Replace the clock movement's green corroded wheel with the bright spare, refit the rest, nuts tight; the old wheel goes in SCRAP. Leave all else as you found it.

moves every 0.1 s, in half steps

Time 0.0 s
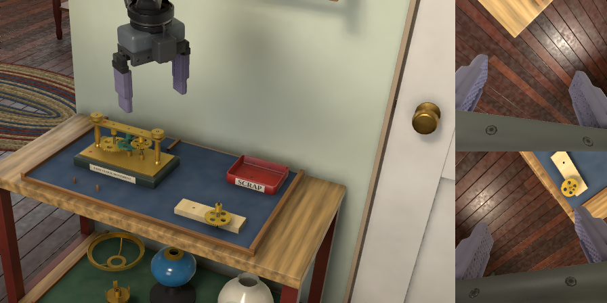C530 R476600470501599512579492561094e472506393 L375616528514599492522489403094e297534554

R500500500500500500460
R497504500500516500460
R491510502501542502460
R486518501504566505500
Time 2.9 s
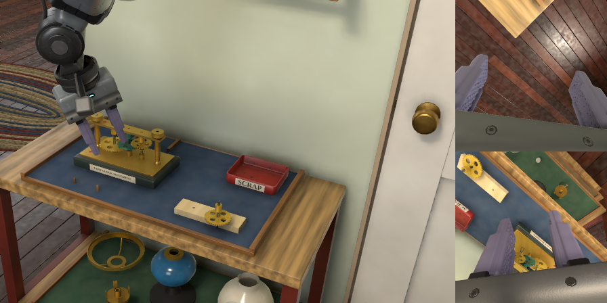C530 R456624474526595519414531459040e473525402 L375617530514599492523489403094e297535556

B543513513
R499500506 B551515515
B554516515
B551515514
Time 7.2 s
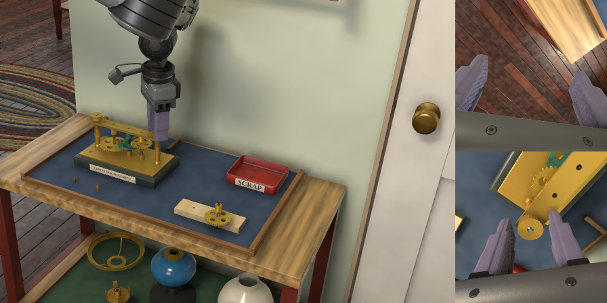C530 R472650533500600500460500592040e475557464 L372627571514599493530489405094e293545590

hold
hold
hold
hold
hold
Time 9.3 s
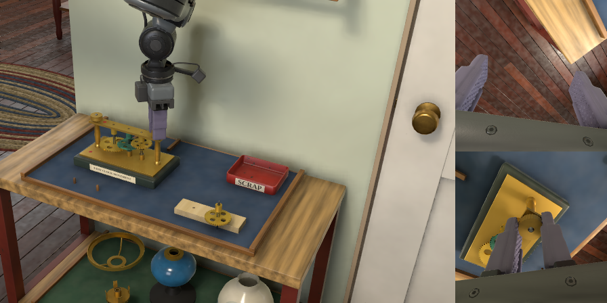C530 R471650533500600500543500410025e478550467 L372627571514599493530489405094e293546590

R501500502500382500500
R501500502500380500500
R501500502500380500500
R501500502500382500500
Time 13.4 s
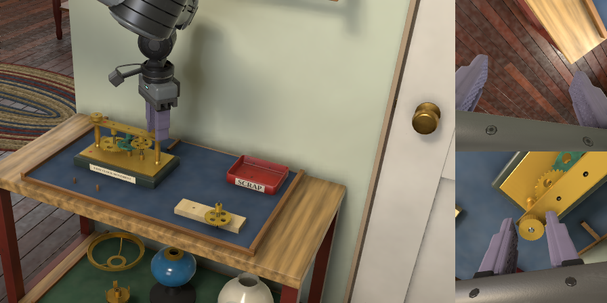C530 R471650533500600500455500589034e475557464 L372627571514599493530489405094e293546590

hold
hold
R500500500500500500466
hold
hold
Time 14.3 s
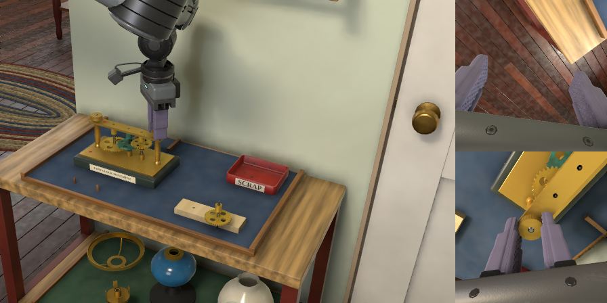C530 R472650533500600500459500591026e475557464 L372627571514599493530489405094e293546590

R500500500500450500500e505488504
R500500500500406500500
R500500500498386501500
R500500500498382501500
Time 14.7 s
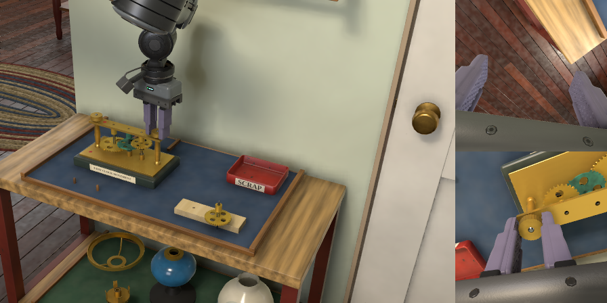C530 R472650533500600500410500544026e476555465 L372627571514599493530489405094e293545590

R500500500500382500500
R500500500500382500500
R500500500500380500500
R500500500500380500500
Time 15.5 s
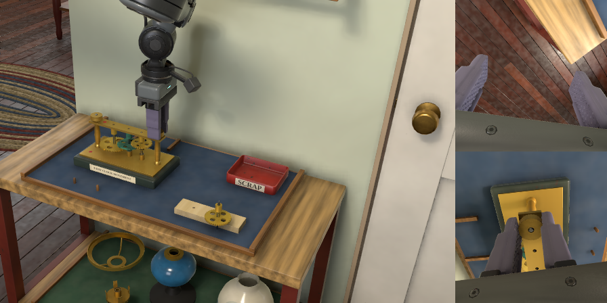C530 R472650533500600500477500403026e477551466 L372627571514599493530489405094e293545590

R500500500500382500500
R500500500500382500500
R500500500500380500500
R500500500500380500500
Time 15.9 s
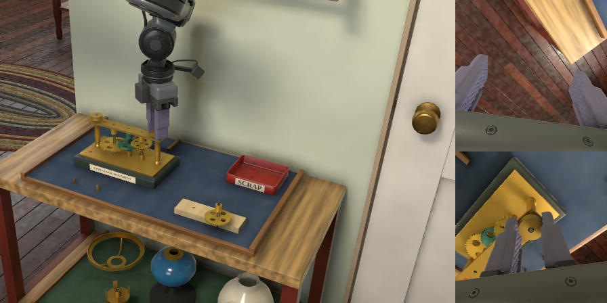C530 R472650533500600500562500421026e478550467 L372627571514599493530489405094e293545590

R500500500500382500500
R500500500500382500500
R500500500500382500500e505486506
R500500500500382500500
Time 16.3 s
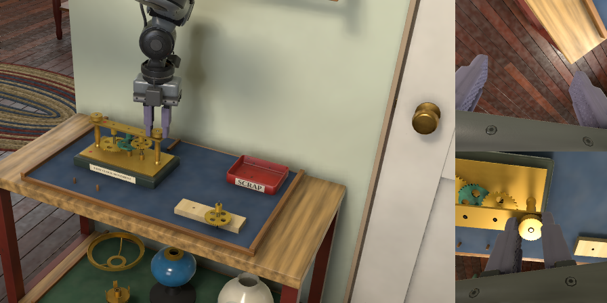C530 R472650533500600500600500499026e479547468 L372627571514599493530489405094e293546590

R500500500500382500500
R500500500500388500500
R500500500500430500500
R500500500500476500500
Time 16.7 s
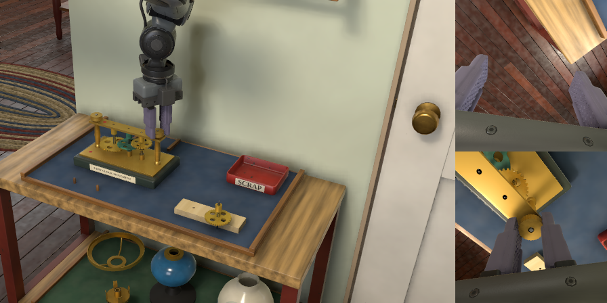C530 R472650533500600500581500559026e479546468 L372627571514599493530489405094e293546590

hold
hold
R500500500500500500510
R500500500500500500508
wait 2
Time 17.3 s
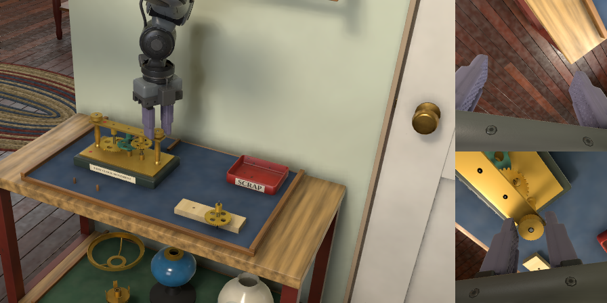C530 R472650533500600500581500559036e479546468 L372627571514599493530489405094e293546590

hold
hold
R500500500500526500500
R500500500500574500500
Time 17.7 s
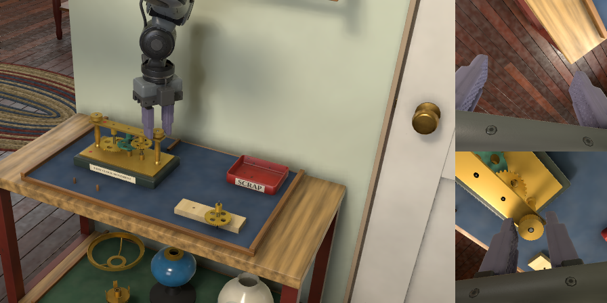C530 R472650533500600500589500546034e479546468 L372627571514599493530489405094e293546590

R500500500500608500500
R500500500500618500500
R500500500500618500500
R500500500500618500500
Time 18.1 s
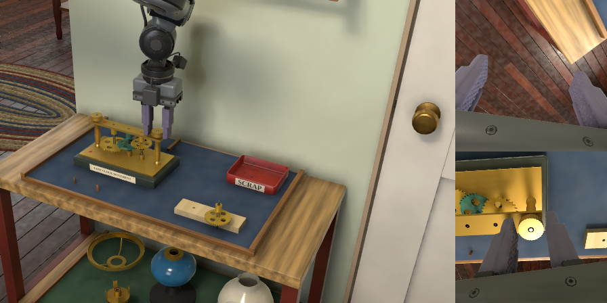C530 R472650533500600500592500461034e478548467 L372627571514599493530489405094e293546590

R500500500500618500500
R500500500500618500500
R500500500500618500500
R500500500500618500500
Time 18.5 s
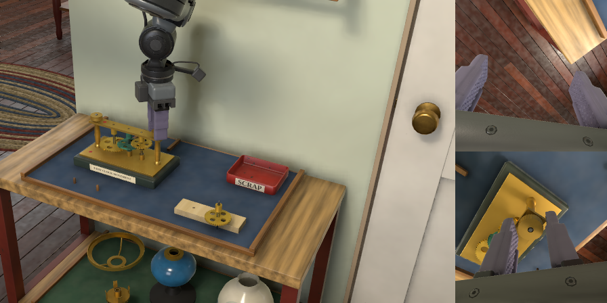C530 R472650533500600500527500404034e478550466 L372627571514599493530489405094e293546590

R500500500500620500500e498504501
R500500500498620501500
R500500500500618500500
R500500500500618500500
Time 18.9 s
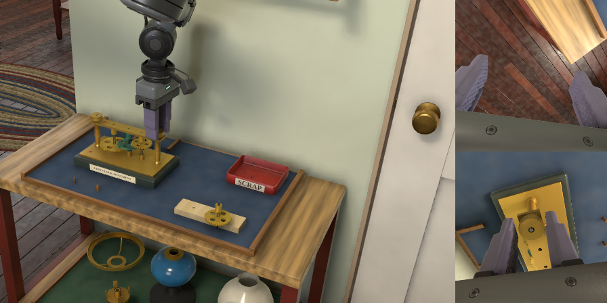C530 R471650533500600500442500419034e477551466 L372627571514599493530489405094e293545590

R499500498500618500500
R500500500500618500500
R500500500500618500500
R500500500500618500500
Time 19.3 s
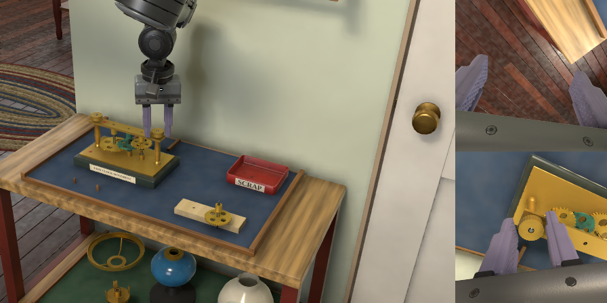C530 R471650533500600500400500495034e476553465 L372627571514599493530489405094e293545590

R500500500500620500500
R500502500500620500500
R500500500500618500500e497506500
R500500500500618500500
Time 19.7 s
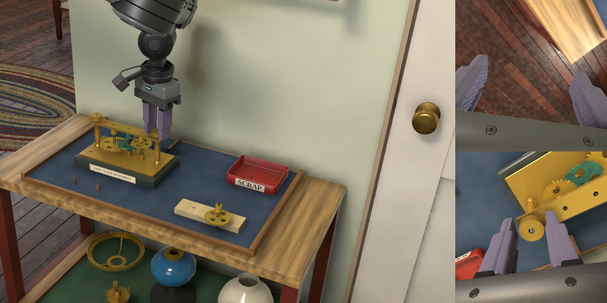C530 R471650533500600500434500575034e475556464 L372627571514599493530489405094e293545590

R501498502500592500500
R500500500500544500500
hold
hold
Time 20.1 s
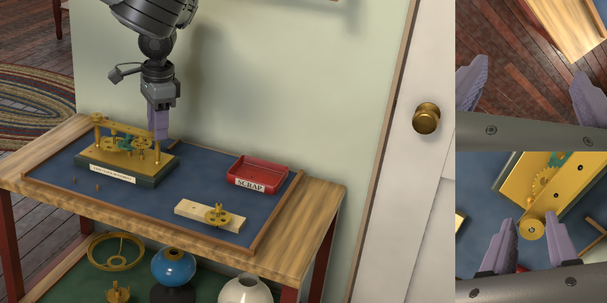C530 R472650533500600500459500591034e475557464 L372627571514599493530489405094e293545590

R500500500501500502500
hold
R500500500500500500500
R498500501500500500466
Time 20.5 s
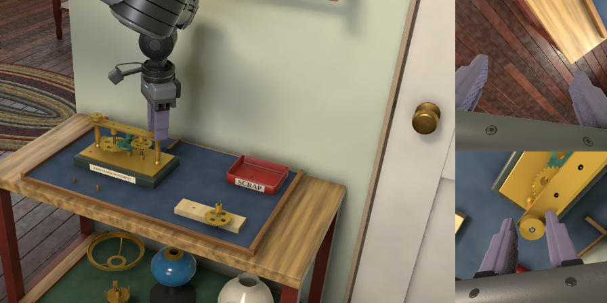C530 R472650533500600500460500592034e475556464 L372627571514599493530489405094e293545590

hold
R500500500
hold
hold
hold
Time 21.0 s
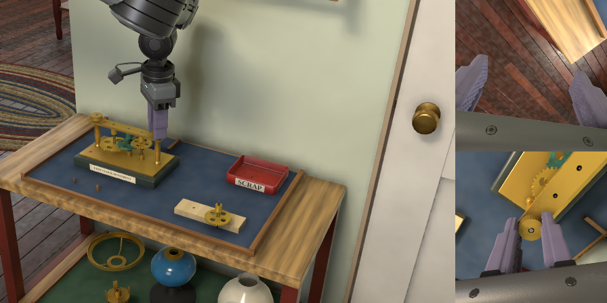C530 R471650533500600500460500592026e475556464 L372627571514599493530489405094e293545590

R500500500500472500500
R500500500500426500500
R500500500500394500500
R500500500500382500500
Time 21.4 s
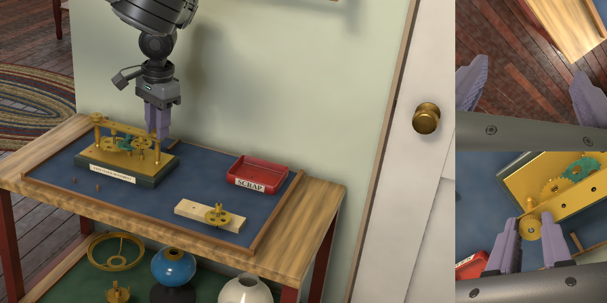C530 R471650533500600500422500563026e476555464 L372627571514599493530489405094e293545590

R500500500500380500500
R500500500500382500500
R500500500500382500500
R500500500500382500500
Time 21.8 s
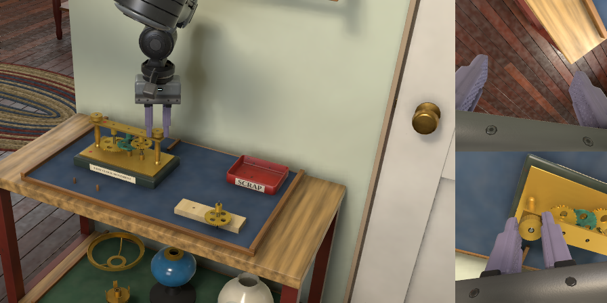C530 R472650533500600500402500479026e476553465 L372627571514599493530489405094e293545590

R500500500500380500500
R500500500500382500500
R500500500500382500500
R500500500500382500500
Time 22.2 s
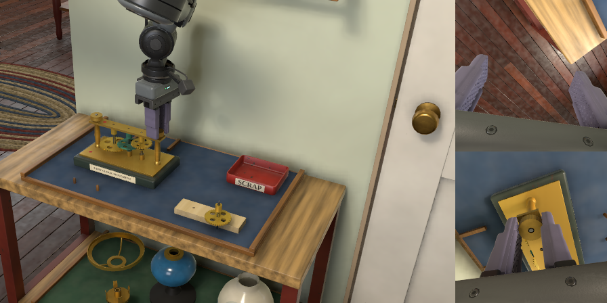C530 R472650533500600500456500410026e477552466 L372627571514599493530489405094e293545590

R500500500500380500500
R500500500500380500500
R500500500500382500500e505486504
R499500498500382500500
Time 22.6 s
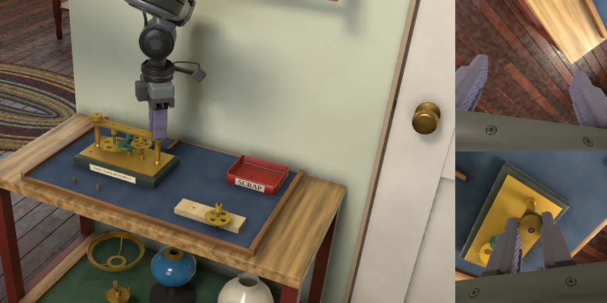C530 R472650533500600500543500410026e478549467 L372627571514599493530489405094e293546590

R499500498500382500500
R499500498500382500500
R499500498500382500500
R499500498498380501500
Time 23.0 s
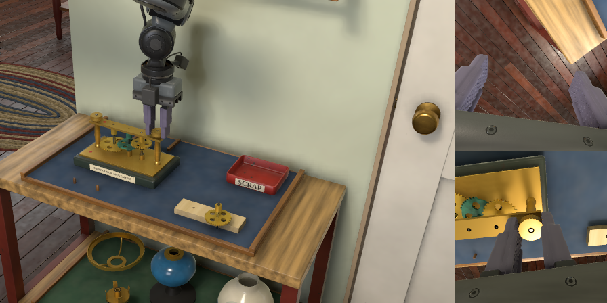C530 R472650533500600500597500477026e479548468 L372627571514599493530489405094e293545590

R499500498498380501500
R499500498500382500500
R499500498500408500500
R502500499498456501500
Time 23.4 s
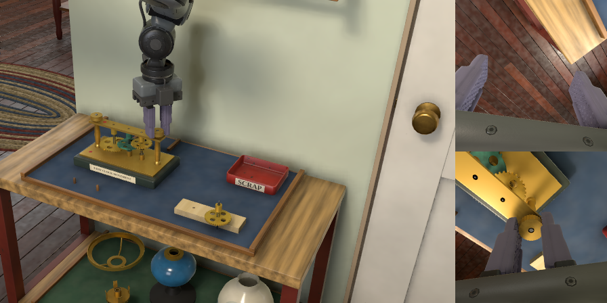C530 R471650533500600500583500555026e479546468 L372627571514599493530489405094e293545590

hold
hold
R500500500500500500500
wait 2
R502500499500500500510
R502500499500500500509
hold
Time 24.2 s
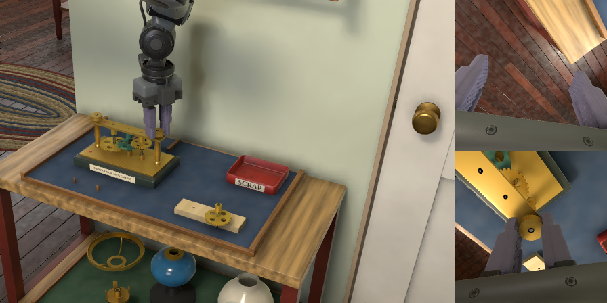C530 R471650533500600500581500559026e479546468 L372627571514599493530489405094e293546590

hold
R500500500
hold
R498500501500526500500
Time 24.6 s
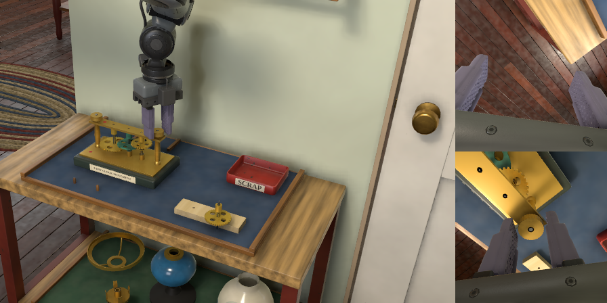C530 R472650533500600500581500559035e479546468 L372627571514599493530489405094e293546590

R500500500500574500500
R500500500500606500500
R499500498500614500500
R500500500500616500500e500502500
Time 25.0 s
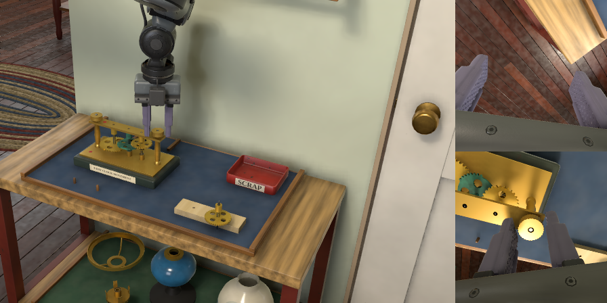C530 R472650533500600500600500505035e478548467 L372627571514599493530489405094e293546590

R500500500500618500500
R500500500500618500500
R499500498500616500500
R500500500500616500500
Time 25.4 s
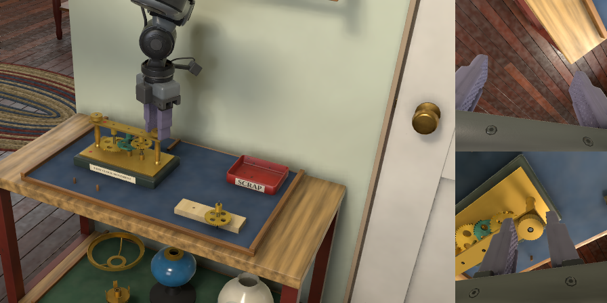C530 R472650533500600500559500419035e478549467 L372627571514599493530489405094e293546590

R500500500500616500500
R500500500500618500500
R498500501500618500500
R500500500500616500500
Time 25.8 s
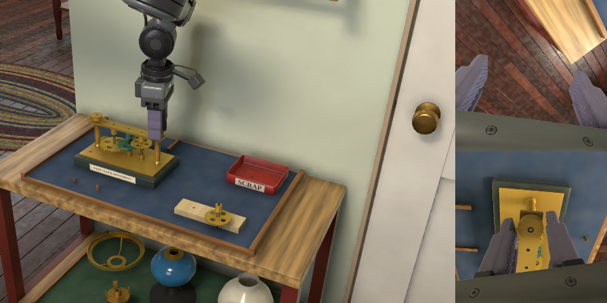C530 R471650533500600500475500403035e478551466 L372627571514599493530489405094e293546590

R500500500500616500500
R500500500500616500500
R500500500500618500500
R500500500500616500500
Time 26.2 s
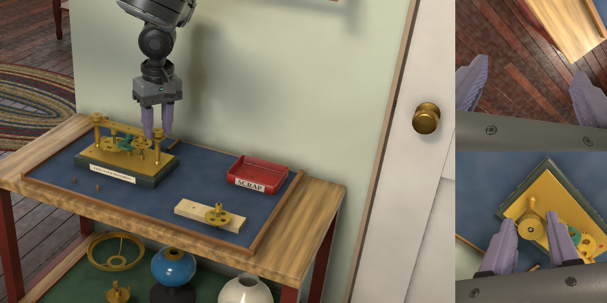C530 R471650533500600500415500448035e477553465 L372627571514599493530489405094e293546590

R500500500498616501500e498504501
R501500502500616500500
R501500502500618500500
R499502498500618500500
